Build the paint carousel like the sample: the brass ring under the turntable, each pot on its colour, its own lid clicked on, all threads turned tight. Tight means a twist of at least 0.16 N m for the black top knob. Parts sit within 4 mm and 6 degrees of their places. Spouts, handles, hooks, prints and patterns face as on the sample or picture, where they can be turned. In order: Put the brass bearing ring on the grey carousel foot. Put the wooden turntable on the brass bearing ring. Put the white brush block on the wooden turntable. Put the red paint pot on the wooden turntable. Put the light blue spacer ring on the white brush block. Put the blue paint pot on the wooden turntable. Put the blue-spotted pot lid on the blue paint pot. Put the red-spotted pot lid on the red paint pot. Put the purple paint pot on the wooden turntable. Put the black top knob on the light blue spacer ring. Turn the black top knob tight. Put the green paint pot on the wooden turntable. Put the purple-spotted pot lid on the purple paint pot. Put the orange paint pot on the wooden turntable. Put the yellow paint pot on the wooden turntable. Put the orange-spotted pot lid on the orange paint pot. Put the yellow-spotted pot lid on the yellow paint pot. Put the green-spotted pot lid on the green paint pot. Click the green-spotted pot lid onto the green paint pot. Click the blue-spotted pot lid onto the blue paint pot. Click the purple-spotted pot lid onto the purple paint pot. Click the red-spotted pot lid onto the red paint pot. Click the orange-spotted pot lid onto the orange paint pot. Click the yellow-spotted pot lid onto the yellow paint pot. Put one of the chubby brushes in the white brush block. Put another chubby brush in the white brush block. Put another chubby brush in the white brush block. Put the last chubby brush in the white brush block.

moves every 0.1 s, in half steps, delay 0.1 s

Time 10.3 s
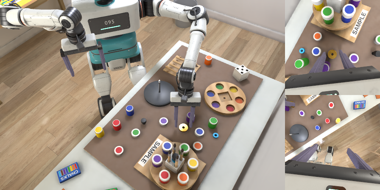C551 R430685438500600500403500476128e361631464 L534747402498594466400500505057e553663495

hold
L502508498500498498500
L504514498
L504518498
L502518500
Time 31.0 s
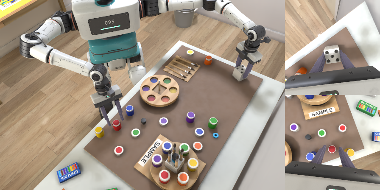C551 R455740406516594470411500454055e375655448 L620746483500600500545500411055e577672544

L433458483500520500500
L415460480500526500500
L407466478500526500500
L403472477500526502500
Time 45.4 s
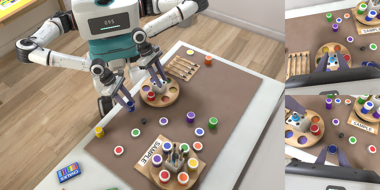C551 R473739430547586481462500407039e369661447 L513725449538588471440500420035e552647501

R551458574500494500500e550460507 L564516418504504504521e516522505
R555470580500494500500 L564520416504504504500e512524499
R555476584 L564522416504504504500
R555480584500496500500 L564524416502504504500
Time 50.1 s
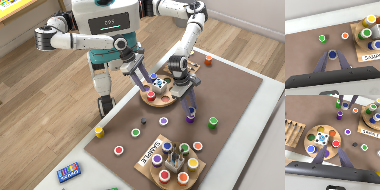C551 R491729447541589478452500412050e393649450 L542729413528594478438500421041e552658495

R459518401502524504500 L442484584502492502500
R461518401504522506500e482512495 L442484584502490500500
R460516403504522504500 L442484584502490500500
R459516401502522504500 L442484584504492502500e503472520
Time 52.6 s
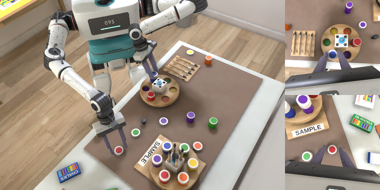C551 R459748374516594470411500454057e394672445 L502733473531594485455501411041e550646500

R500522500 L500510500
hold
R500502500
hold
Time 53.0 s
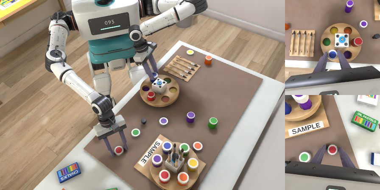C551 R459752374516594470411500454057e395675444 L502735473531594485455501411041e550647499

R500500500500500500460 L500500500500500500511
R500500500500500500460
R500500500500500500460
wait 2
R500500500500500500460
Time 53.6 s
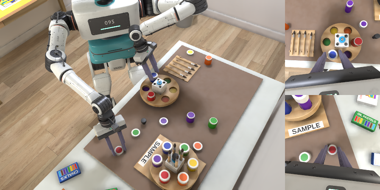C551 R459752374516594470411500454042e395675444 L502735473531594485455500411052e550647499

R500500500500500500490
R500500500500500500490
R500492502500498500490 L500492500
R502476504 L500478500
R512462523500496500500 L505458492502502502500
R530456554500490500500 L513436481504506506500
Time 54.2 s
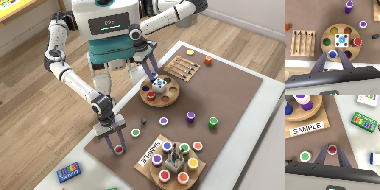C551 R459750374516594470412500453042e394673444 L502733473531594485455500411052e550646500

R543458577500484500500 L526438464503508508500e531490544
R548464587502482500500 L542458443505508508500e534506536
R550470592502482500500e501460508 L553484427507508511500e529522522
R552472594502482500500 L557506424505510510500
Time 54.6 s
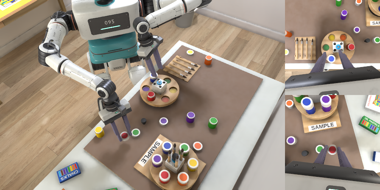C551 R469740391520594471418500443042e391662446 L509720463523597487450501414052e558647509

R552472596502484500500 L557520424505510508500
R552474594502484500500 L557526424505510508500
R552474592502482500500 L557530424505510508500
R552474594500482500500 L557530426505510508500
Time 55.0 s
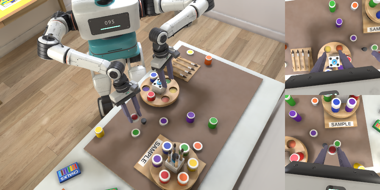C551 R479735409523594474425500434042e393657447 L520724448515598491444501417052e561653508

R552476594500482500500 L555530424505510508500
R550478594502482500500 L553530423505510510500e482524465
R546484585502484500500 L553532425505510508500e475524458
R541492573500486500500 L553534427505510508500e469532454
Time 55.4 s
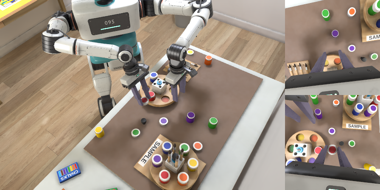C551 R491729430526594477434500425042e400652450 L532730431507600496438501421052e558659502

R529504552500490500500 L546534435504508506500e465534452
R514516525 L538534446504508504500e461530455
R503518508 L525530462502506502500
L509526479
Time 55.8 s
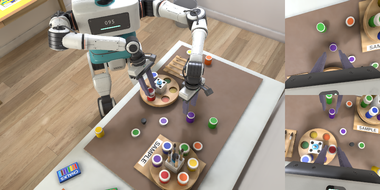C551 R497730442527594479440499420042e406651452 L543737418501600500433501425052e551666492

R500502500 L503518492500502500500
L500508498
hold
hold
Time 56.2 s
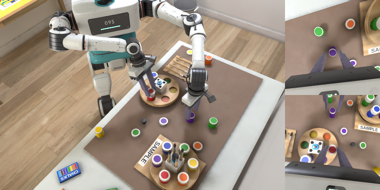C551 R498731442527594479440500420042e406652452 L544741415500600501432501427052e548669489

hold
hold
R500504498
R502510498 L500504500
R502514498 L500524500498498500500
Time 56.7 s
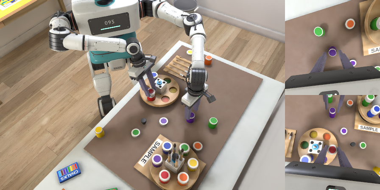C551 R498731442527594479440500420042e406652452 L544741415500600501432501427052e548669489

R500512498 L500542500
R500510500 L500540500
R500508500 L498524498
L498510500
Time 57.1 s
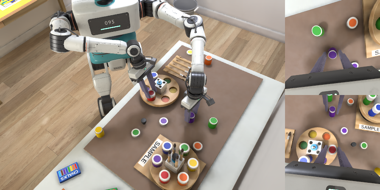C551 R498734442527594479440500420042e406653452 L544748415500600500433500426052e549672489

R500502500 L500502500
hold
R500500500502498500511 L500500500500500500460
R500500500 L500500500500500500460
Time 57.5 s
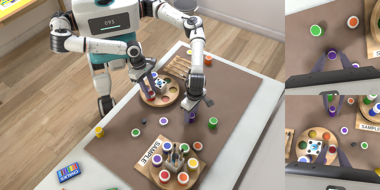C551 R498735442527594479440500420042e406654452 L544749415500600500433500426052e549672489

R500500500500500498500 L500500500500500500460
R500500500
L500500498500500500461
hold
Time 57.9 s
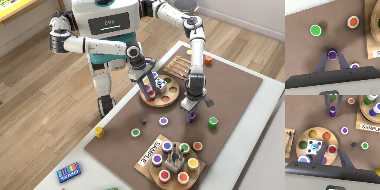C551 R498735442528594480441501420053e406654451 L544749415500600500433500426038e549672489

R500498500 L500498500
R498484500 L500484502
R492470495500504500500e494478506 L496466504
R467462478500510500500 L481448515
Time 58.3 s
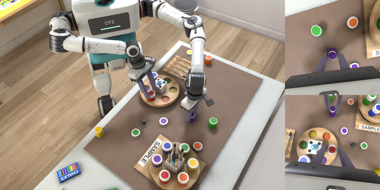C551 R497732441528594480440501420053e405653451 L544747415500600500433500426038e549672489

R440462462500516500500 L462436530500502500500
R421468451500522500500 L445438544500504500500
R416476444500524502500 L434448554
R414482442500524502500 L428458557502502502500
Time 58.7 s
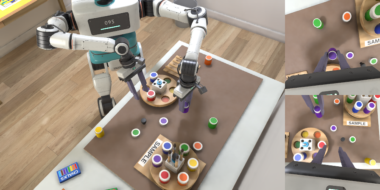C551 R484725433525594476430501429053e395648451 L535734422501600499432500427038e553664494

R412484442500524500500e430488501 L424464559502502502500
R412484444500524500500e431488505 L424468561502502502500e509470521
R412484444500524502500e435494506 L422470561502504502500
R412488444500522502500e439500506 L422472561
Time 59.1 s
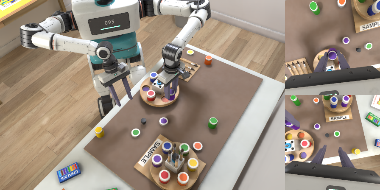C551 R464721420521594472418501443053e379646451 L518726436500600499430499428038e556658500

R415490446500522500500e443500508 L422474561502502500500
R427494453500520500500 L422480563
R440500462500516502500 L422492563502504502500
R460506473500512502500 L428516555
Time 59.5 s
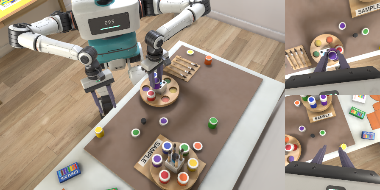C551 R447719409516594469410501456053e366646453 L501721449501600499429500430038e555652502

R477510484 L437540548
R490508493 L458554533500502500500
R498502498500502500500 L479556515e497516488
R502500500 L494546506e499514492
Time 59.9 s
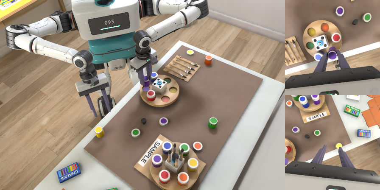C551 R442721406514594469408501460053e363647453 L490730458501600499428500431038e553653499

L498530502e500510496
L500514500
hold
hold
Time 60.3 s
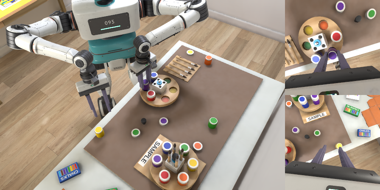C551 R442721406514594469408501460053e363647453 L489736459500600499428500431038e552656497

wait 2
L500504500502502500500
L502510502
L502516502
L500518500
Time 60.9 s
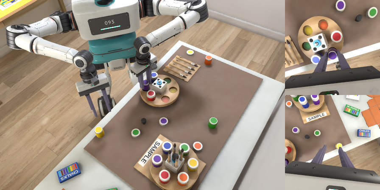C551 R443721406514594469408501460053e363647453 L490738459500600500427500432038e553656497

L500518500
L500516500500500500511
L500510500
hold
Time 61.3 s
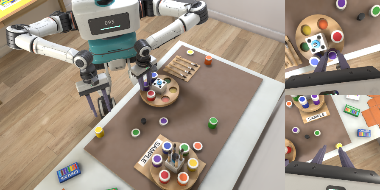C551 R443721406514594469408501460053e363647453 L490741459500600500427500432038e553658496

hold
hold
hold
R498500500 L500496500
R486498497 L500482500
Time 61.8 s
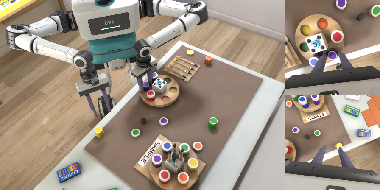C551 R443721406514594469408501460053e363647453 L490741459500600500427500432049e553658496

R470494494 L498466496
R449490489 L486450475500490500500
R433488485e449500519 L475448450500478500500
R431492483 L465470425500470500500
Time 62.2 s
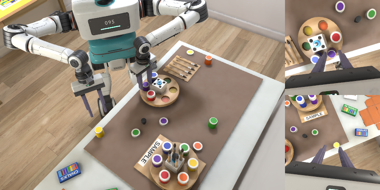C551 R436719405514594469408500460053e357648455 L489734457500600500429500429049e551656496

R443500486500500502500 L464498407500466500491
R462510491 L475518398500466500500e433512449
R482512495 L491528395500464500500
R494508500 L507532396498464500500
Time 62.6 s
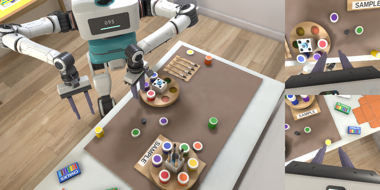C551 R424719402514594469408500460053e348649458 L482732438500600501448501414049e538655486

R498504500 L521536401496468500500
L526536416496472500500
L525534433498476500500
L517530459498486500500
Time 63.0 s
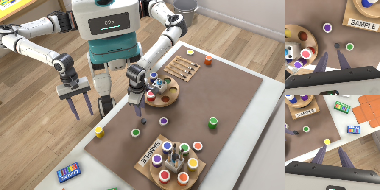C551 R423720402513594469408500460053e348650458 L484739417500600501471501404040e526663478

L509526481496494500500
L504516494
L502506498
L500502498500500498500
